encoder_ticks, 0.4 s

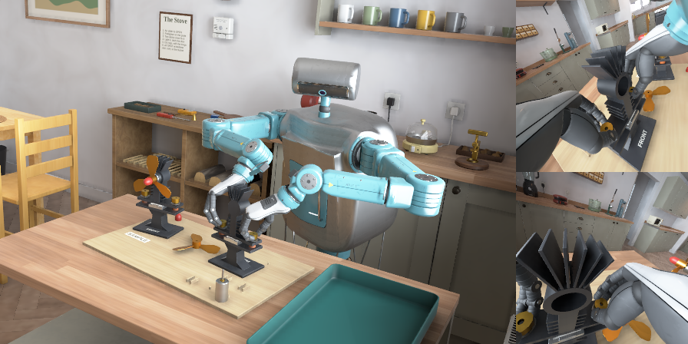R joints 102 -2 -89 89 45 -87 123, 558 128 126, 17 39 -91, 92 -39 0, 14, tips 11 31 123, 22 57 124, 4 63 125. L joints 100 71 -85 116 84 -51 39, 525 236 124, -8 -33 -94, -97 25 -1, 12, tips 24 -33 124, 20 -64 126, 4 -56 121. Torso joints 199. Base. Camera 1312 1338 707, -55 -78 -29, -83 56 7
3208,2020,1039,3059,2562,1053,3451,14,11,31,123,22,57,124,4,63,125,3180,2856,1086,3371,3008,1468,2493,12,24,-33,124,20,-64,126,4,-56,121,199,0,0,2048

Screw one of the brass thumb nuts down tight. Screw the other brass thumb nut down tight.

3208,2016,1039,3052,2565,1043,3458,0,14,38,121,21,54,123,4,60,124,3181,2857,1088,3366,3024,1465,2473,0,20,-40,122,20,-57,124,4,-56,123,199,0,0,2048
